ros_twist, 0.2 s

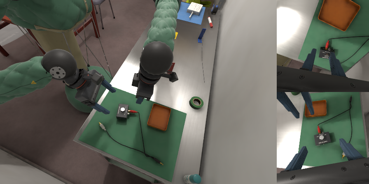R 580 -441 115, 56 14 -81, 23 -97 0, 86. L 683 -381 120, -16 -4 -99, 23 -97 0, 36. Camera 762 -654 585, -17 52 -84, 93 37 5

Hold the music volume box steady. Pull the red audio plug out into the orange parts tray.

right_twist: {linear: {x: 0.041, y: 0.028, z: -0.043}, angular: {x: 0.03, y: -0.22, z: 0.10}}
right_gripper: {position: 0.086}
left_twist: {linear: {x: -0.028, y: -0.075, z: -0.054}, angular: {x: -0.02, y: 0.03, z: 0.10}}
left_gripper: {position: 0.036}
